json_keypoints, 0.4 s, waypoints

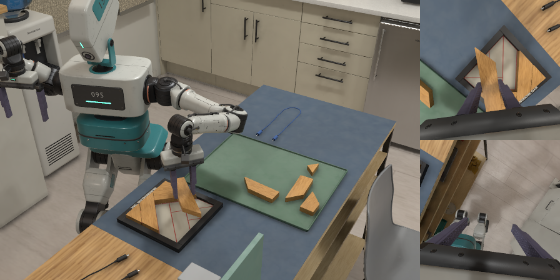R 317 -196 254, 0 0 -100, 0 -100 0, 128. L 434 394 88, 0 0 -100, 50 -87 0, 48. Base. Camera 1632 728 1120, -82 -17 -55, -19 98 -1
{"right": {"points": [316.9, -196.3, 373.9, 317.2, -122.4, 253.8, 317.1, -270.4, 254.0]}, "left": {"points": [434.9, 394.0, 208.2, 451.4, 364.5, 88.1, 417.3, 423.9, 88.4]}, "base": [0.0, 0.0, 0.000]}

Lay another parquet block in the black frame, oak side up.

{"right": {"points": [317.1, -196.4, 373.9, 317.2, -122.3, 253.9, 317.2, -270.3, 253.9]}, "left": {"points": [497.2, 346.2, 189.8, 509.1, 319.2, 69.8, 486.7, 373.2, 69.7]}, "base": [0.1, 0.0, 0.000]}
